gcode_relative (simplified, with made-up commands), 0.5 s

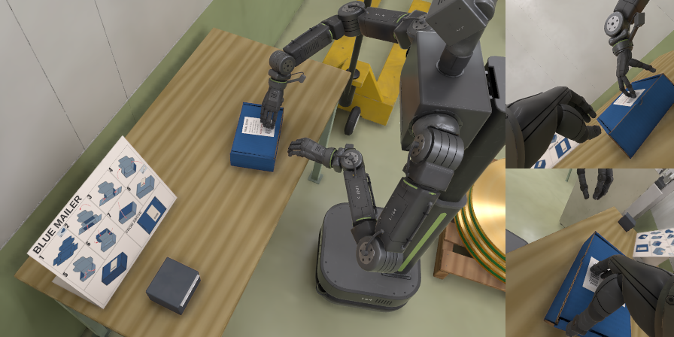R 491 -154 94, -2 -13 -99, 18 97 -13, 81, tips 12 -12 102, 18 90 104, 4 91 104, -11 92 101, -24 89 85. L 400 32 150, 59 -21 -78, -74 26 -63, 14, tips 13 -26 105, 17 -52 105, 3 -53 106, -11 -53 102, -23 -55 92. Base. Camera 410 896 1328, 8 -55 -83, -99 -16 1

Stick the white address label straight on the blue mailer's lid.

T1 G91 G1 X-0.4 Y-0.6 Z-0.6
T1 M100 (middle) 0.2 1.0 0.5
T2 G91 G1 X-1.5 Y2.3 Z0.2 A0.0 B-0.1 C-0.2 S13.9
